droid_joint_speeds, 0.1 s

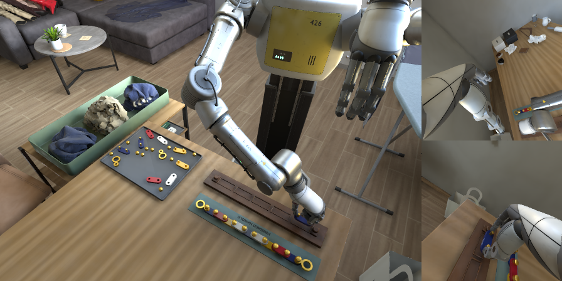R joints 77 16 -100 71 -89 23 173, 538 172 70, 0 0 -100, 25 97 0, 26, tips 14 20 134, 16 78 135, 7 47 72, -11 45 64. L joints 100 63 -58 123 83 -96 82, 581 130 582, 0 0 -100, -100 0 0, 104, tips 9 10 133, 25 -112 135, 6 -113 135, -11 -113 131. Torso joints 777. Base. Camera 1056 45 863, -66 -27 -71, -37 93 -1

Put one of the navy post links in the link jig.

[-0.03, -0.02, 0.01, -0.04, 0.01, 0.00, -0.04, 0.89, 0.000, 0.000, 0.000, 0.000, 0.000, 0.000, 0.000, 0.000, 0.000, 0.000, 0.000, 0.000, 0.00, 0.00, 0.00, 0.00, 0.00, 0.00, 0.00, 0.00, 0.000, 0.000, 0.000, 0.000, 0.000, 0.000, 0.000, 0.000, 0.000, 0.000, 0.000, 0.000, 0.000, 0.000, 0.000, 0.00]
